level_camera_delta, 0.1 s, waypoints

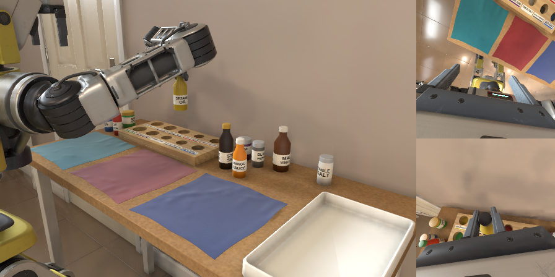R -95 183 1187, 28 64 71, 93 0 -37, 24. L -446 51 977, 0 100 0, 87 0 -49, 110. Base. Camera 426, 0 33 94, 100 0 0

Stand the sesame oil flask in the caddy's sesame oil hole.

R444515564500485500476 L500500500 B500500500
